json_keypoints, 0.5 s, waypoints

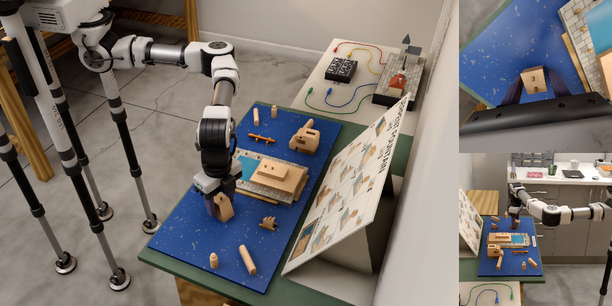R 715 -303 41, 0 0 -100, 47 88 0, 52. Base. Camera 990 -937 807, -27 70 -66, 95 32 -5
{"arm": {"points": [715.3, -303.3, 160.6, 698.1, -334.8, 40.5, 732.3, -270.9, 40.7]}, "base": [0.0, 0.0, 0.000]}

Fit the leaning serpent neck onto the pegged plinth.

{"arm": {"points": [715.2, -303.3, 161.7, 701.4, -328.7, 41.6, 728.9, -277.1, 41.8]}, "base": [0.0, 0.2, 0.000]}
